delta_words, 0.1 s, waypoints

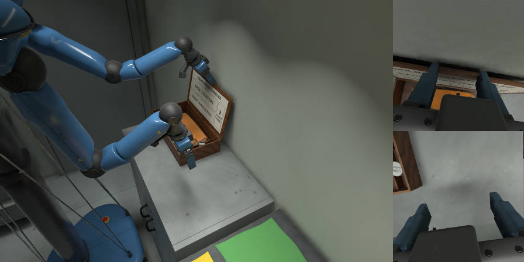R -40 685 653, 19 98 9, 46 0 -89, 94. L 60 568 1056, 51 82 26, 46 0 -89, 60. Base. Camera 880, 0 65 76, 100 0 0

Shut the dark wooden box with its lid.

R right 1 L left 15 up 2 near 7 tipaway 0 close 8 B500500500
